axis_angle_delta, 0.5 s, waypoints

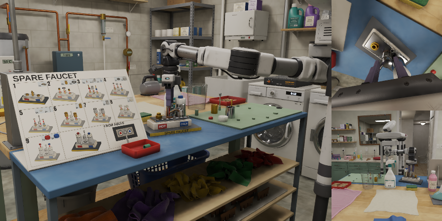R 678 391 982, 0 0 -100, 70 -71 0, 38. Base. Camera -339 1082 1208, 82 -54 -21, -55 -84 1

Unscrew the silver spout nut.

position: 0.0 0.0 0.1; rotation: -0.03 -0.04 1.00 1.5; gripper: 0.0
base: 0.0 0.0 0.0
